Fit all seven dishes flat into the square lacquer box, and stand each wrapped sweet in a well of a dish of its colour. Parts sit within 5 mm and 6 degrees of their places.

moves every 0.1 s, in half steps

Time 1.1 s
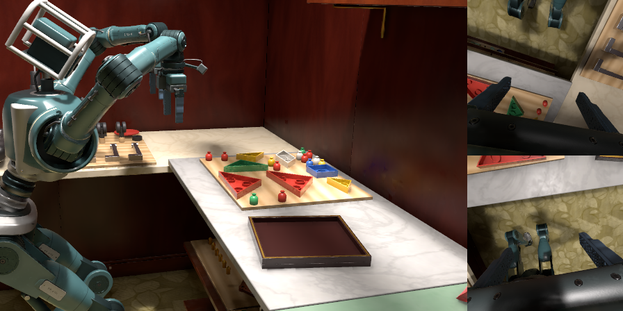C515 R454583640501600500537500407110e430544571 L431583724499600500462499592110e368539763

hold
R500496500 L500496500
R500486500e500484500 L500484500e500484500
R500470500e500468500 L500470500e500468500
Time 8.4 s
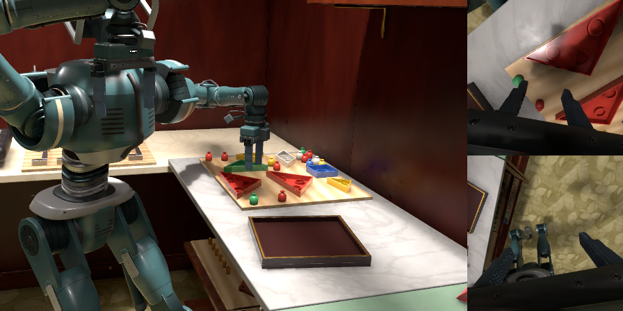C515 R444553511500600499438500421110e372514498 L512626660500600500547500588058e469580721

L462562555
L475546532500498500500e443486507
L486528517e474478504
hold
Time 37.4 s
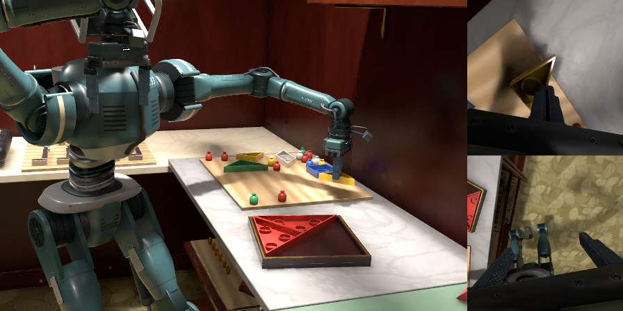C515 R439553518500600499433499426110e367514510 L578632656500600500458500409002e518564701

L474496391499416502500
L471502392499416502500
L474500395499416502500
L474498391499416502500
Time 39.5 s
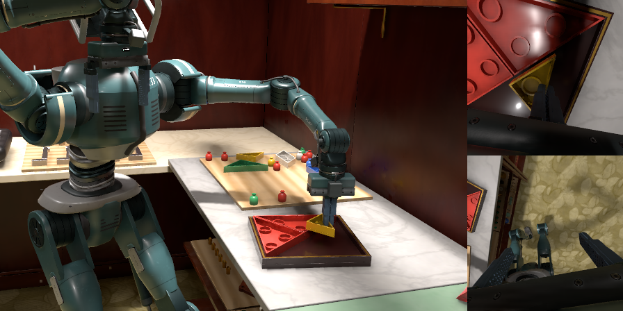C515 R439553518500600499433500426110e367514510 L559637577500600500599500510002e534563645

L503504503
L507510504
L505516504
L502516501e502502494
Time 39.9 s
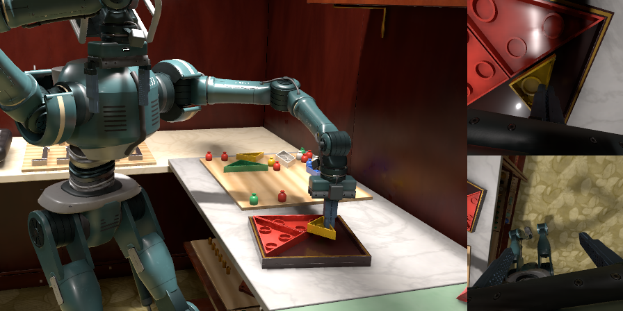C515 R439553518500600499433500426110e367514510 L560640578500600500600500510002e534564646

L500516500e500502492
L498518499e502502494
L496520501e501506496
L496516501e501506498
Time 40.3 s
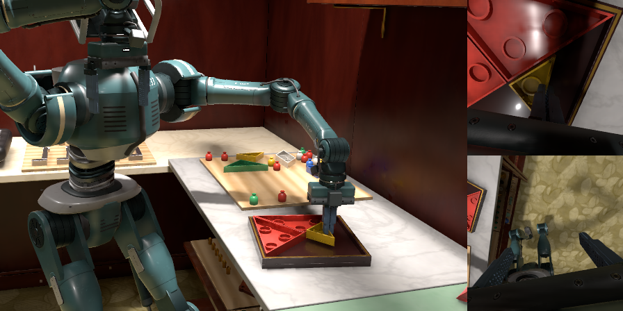C515 R439553518500600499433500426110e367515510 L559644578500600500600500510002e534565644

L497512501e501506498
Re501500498 Le501506498
L500502500
L500502500500500500500
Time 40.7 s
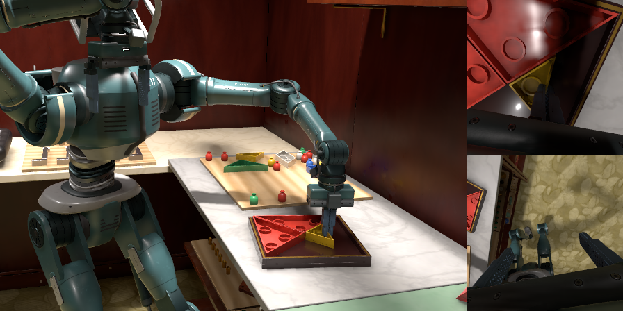C515 R439553518500600499433500426110e367515510 L559645578500600500600500510002e534566644

hold
hold
L499502502500500500510
hold
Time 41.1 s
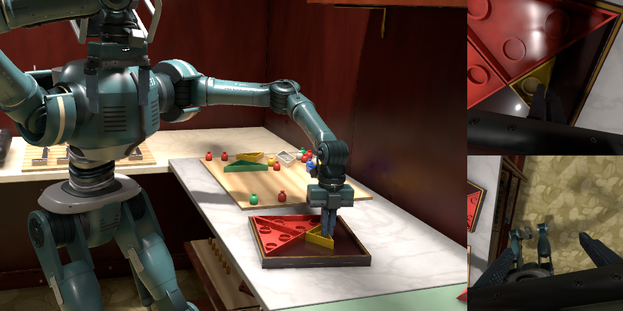C515 R439553518500600499433500426110e367515510 L559645578500600501600500510010e534566644

hold
hold
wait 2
L500488500
L499476502
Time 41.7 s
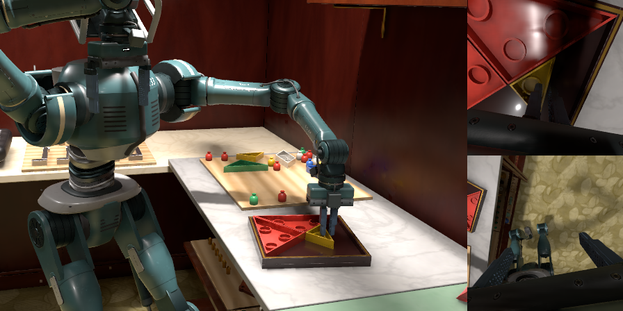C515 R439553518500600499433500426110e367515510 L559644578500600501600500510012e534565645

L498462508500502500500
L495456522500506500503
L489468547500516500500
L485486575500524500500
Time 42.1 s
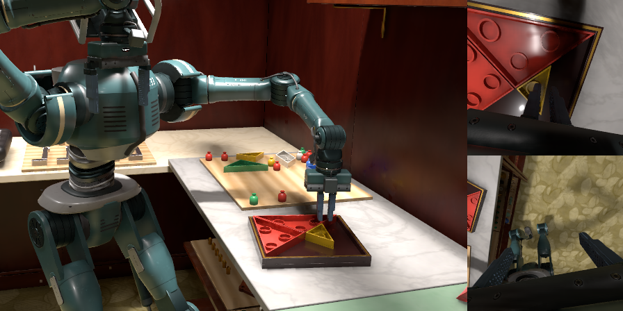C515 R439553518500600499433500426110e367515510 L557637585500600501600500502015e535561652

L478498602500534500500
L474500624500542500500
L471502633502544501500
L471502638502546501500
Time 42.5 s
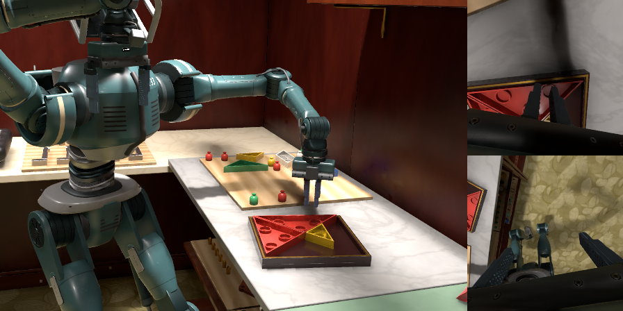C515 R439553518500600499433500426110e367515510 L551636611500600500596500472015e531561677

L471502640500546500500
L470502642500546500500
L469500639502546501500
L469500637502546501500
